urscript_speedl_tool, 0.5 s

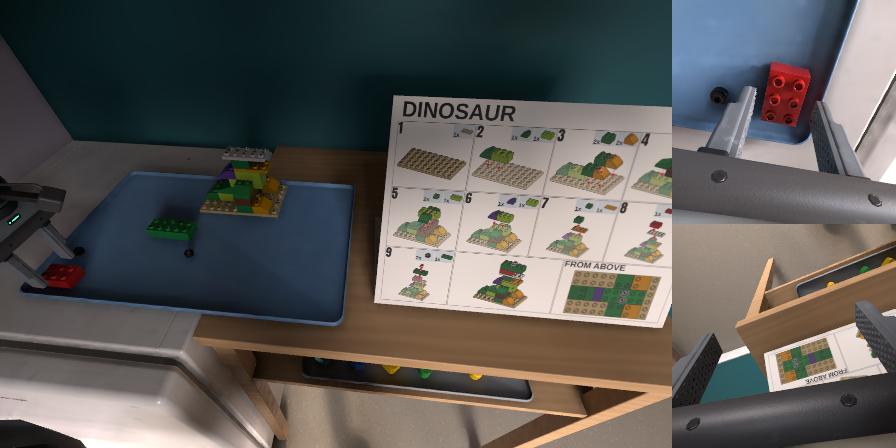R 351 201 61, 0 100 0, -97 0 26, 110. L -449 392 288, -1 100 0, -13 0 -99, 46. Base. Head 15 46. Camera 433, 0 72 70, 100 0 0

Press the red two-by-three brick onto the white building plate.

speedl(in_tool([0.000, 0.000, 0.000, 0.00, 0.00, 0.00]), a=5) # right
rq_move(0) # right
speedl(in_tool([0.001, 0.000, 0.026, 0.00, 0.00, 0.00]), a=5) # left
rq_move(149) # left
set_base([0.000, 0.000, 0.000])
set_head([0.00, 0.00])
